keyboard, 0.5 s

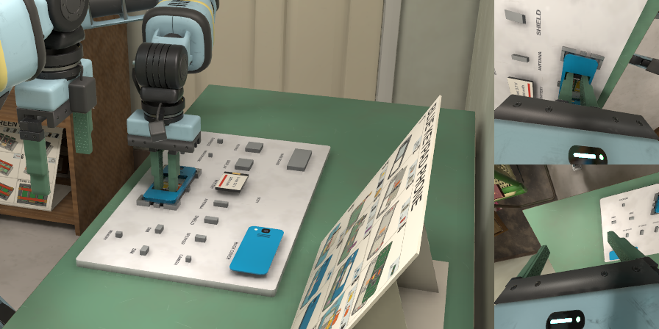R -223 449 920, 0 100 0, 25 0 97, 110. L -127 635 1228, 0 100 0, -97 0 24, 14. Base. Camera 1468, 1 44 90, 100 -1 0

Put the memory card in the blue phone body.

L> f1 z15
